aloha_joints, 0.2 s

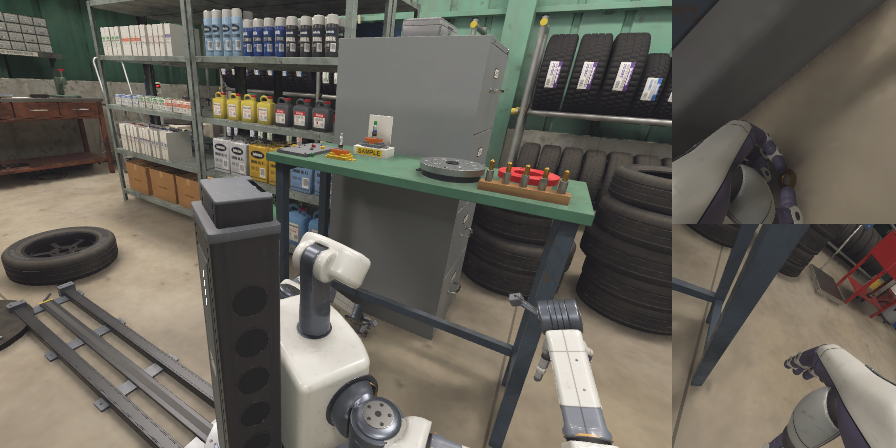R joints 91 56 -56 105 72 -97 42, 555 -286 524, 0 0 -100, 100 0 0, 96, tips 15 -12 123, 21 106 124, 4 106 125, -13 107 122, -28 104 102. L joints 60 51 -106 56 41 -23 80, 600 512 -4, 1 0 -100, -89 -46 -1, 10, tips 17 -26 107, 19 -59 108, 6 -44 68, -10 -40 60, -21 -39 55. Torso joints 28. Base. Camera -244 -557 1129, 48 79 -38, 87 -50 5
[1.040, 0.892, -1.847, 0.978, 0.711, -0.408, 1.405, 0.10, 0.017, -0.026, 0.107, 0.019, -0.059, 0.108, 0.006, -0.044, 0.068, -0.010, -0.040, 0.060, -0.021, -0.039, 0.055, 1.587, 0.985, -0.986, 1.836, 1.259, -1.693, 0.732, 1.00, 0.015, -0.012, 0.123, 0.021, 0.106, 0.124, 0.004, 0.106, 0.125, -0.013, 0.107, 0.122, -0.028, 0.104, 0.102, 0.028, 0.000, 0.000, 0.000]

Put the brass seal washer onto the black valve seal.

[1.045, 0.897, -1.846, 0.990, 0.708, -0.417, 1.405, 0.00, 0.018, -0.029, 0.105, 0.019, -0.054, 0.106, 0.006, -0.044, 0.065, -0.010, -0.040, 0.059, -0.021, -0.040, 0.053, 1.588, 0.985, -0.986, 1.836, 1.259, -1.693, 0.732, 1.00, 0.015, -0.012, 0.123, 0.021, 0.106, 0.124, 0.004, 0.106, 0.125, -0.013, 0.107, 0.122, -0.028, 0.104, 0.102, 0.028, 0.000, 0.000, 0.000]
